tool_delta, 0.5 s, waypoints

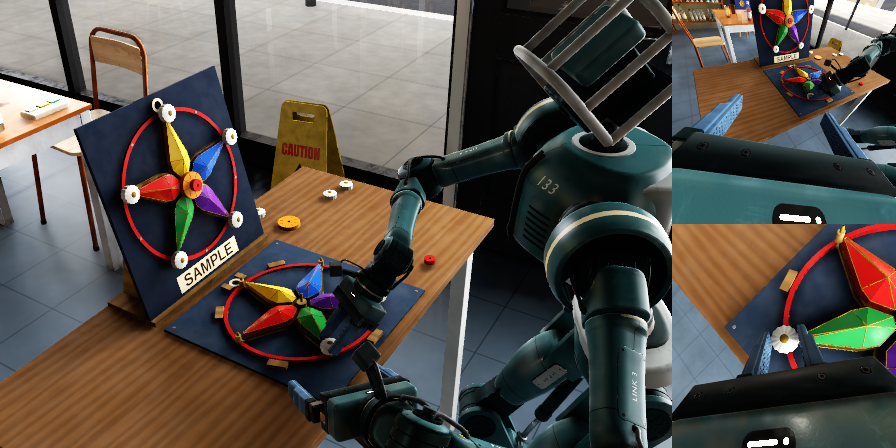R -24 926 1059, -58 77 -27, -41 1 91, 37. L -9 685 703, -42 36 84, 91 13 40, 110. Base. Camera 975, -1 53 85, 100 1 0

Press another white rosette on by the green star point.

R497499503499500499511 L500500500 B500500500
